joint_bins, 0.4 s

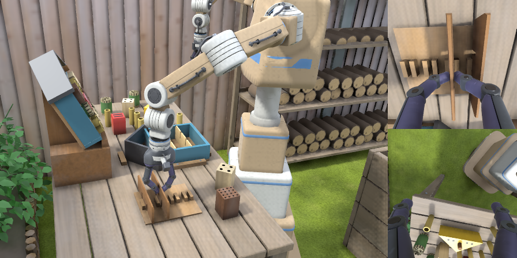R joints 110 52 -125 127 -68 -2 35, 300 -332 192, 0 0 -100, -58 82 0, 126, tips 0 -74 146, 0 74 147. L joints 85 54 -126 72 -50 8 -43, 374 498 61, 0 0 -100, 91 41 0, 1, tips 0 9 145, 0 -9 146. Torso joints 609. Base. Camera 244 1413 715, 3 -90 -44, -100 -6 4

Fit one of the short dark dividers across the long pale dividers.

128 128 128 128 128 128 128 255 128 128 128 128 128 128 166 144 142 173 85 116 163 0 128 128 128 128 128 128 128 128 128 128
